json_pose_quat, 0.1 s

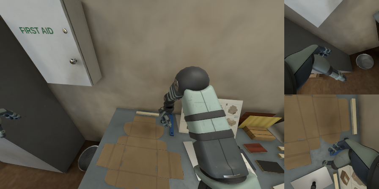R 424 -337 162, -71 -1 -71, 71 2 -71, 34, tips 13 16 105, 20 62 105, 6 62 105, -8 34 56. L 583 408 357, 0 0 -100, -100 0 0, 81, tips 13 10 103, 18 -89 104, 3 -89 105, -11 -90 102. Base. Head -22 37. Camera 137 -29 716, 74 -30 -60, -38 -93 0
{"right": {"position": [0.424, -0.337, 0.162], "rotation": [0.268, -0.645, -0.662, 0.272], "gripper": 0.034, "thumb": [0.013, 0.016, 0.105], "index": [0.020, 0.062, 0.105], "middle": [0.006, 0.062, 0.105], "ring": [-0.008, 0.034, 0.056]}, "left": {"position": [0.583, 0.408, 0.357], "rotation": [0.002, 0.707, -0.707, 0.000], "gripper": 0.081, "thumb": [0.013, 0.010, 0.103], "index": [0.018, -0.089, 0.104], "middle": [0.003, -0.089, 0.105], "ring": [-0.011, -0.090, 0.102]}, "base": [0.000, 0.000, 0.000], "head": [-0.387, 0.647]}

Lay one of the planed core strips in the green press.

{"right": {"position": [0.423, -0.338, 0.162], "rotation": [0.268, -0.645, -0.662, 0.271], "index": [0.020, 0.063, 0.105], "ring": [-0.008, 0.033, 0.055]}, "left": {"position": [0.582, 0.406, 0.358], "rotation": [0.000, 0.707, -0.707, 0.000]}, "base": [0.006, 0.027, 0.024]}
